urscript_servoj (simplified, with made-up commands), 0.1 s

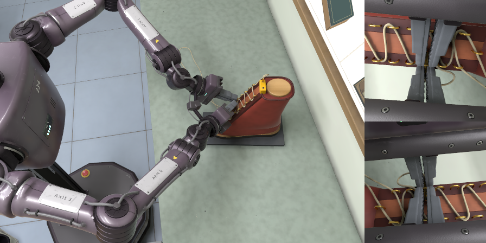R joints 82 20 -111 76 7 -8 24, 678 116 158, 61 73 -30, 49 -4 87, 5. L joints 91 44 -112 99 -17 -43 27, 683 145 156, 87 -9 -49, -49 4 -87, 3. Torso joints 713. Base. Camera 565 -500 1103, -5 51 -86, 100 -3 -8
right: servoj([1.4280, 0.3404, -1.9313, 1.3258, 0.1230, -0.1359, 0.4132])
right: rq_move(244)
left: servoj([1.5853, 0.7717, -1.9486, 1.7330, -0.2980, -0.7447, 0.4630])
left: rq_move(249)
set_torso([0.713])
set_base([0.000, 0.000, 0.0000])

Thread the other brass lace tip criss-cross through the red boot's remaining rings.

right: servoj([1.4276, 0.3391, -1.9313, 1.3239, 0.1230, -0.1355, 0.4132])
right: rq_move(242)
left: servoj([1.5852, 0.7727, -1.9475, 1.7356, -0.3006, -0.7458, 0.4644])
left: rq_move(214)
